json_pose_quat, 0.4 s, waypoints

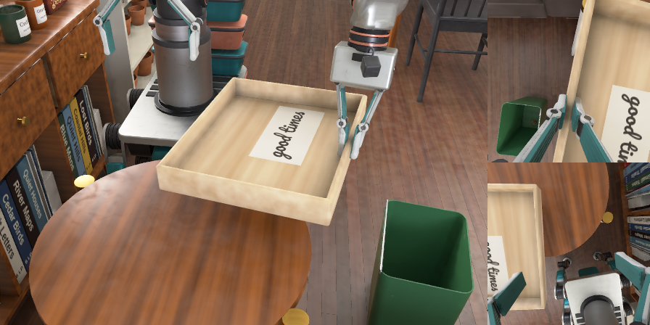R 490 70 275, 0 0 -100, 0 -100 0, 144. L 546 437 148, 22 -4 -97, -22 -98 -1, 10. Camera 1276 347 648, -79 -11 -60, -14 99 0
{"right": {"position": [0.490, 0.070, 0.275], "rotation": [0.001, 1.000, 0.000, 0.000], "gripper": 0.144}, "left": {"position": [0.546, 0.437, 0.148], "rotation": [0.009, 0.987, -0.108, 0.114], "gripper": 0.010}}

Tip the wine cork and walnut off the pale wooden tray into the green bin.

{"right": {"position": [0.490, 0.069, 0.276], "rotation": [0.000, 1.000, 0.000, 0.000]}, "left": {"position": [0.605, 0.342, 0.117], "rotation": [0.007, 0.992, 0.060, 0.111], "gripper": 0.000}}
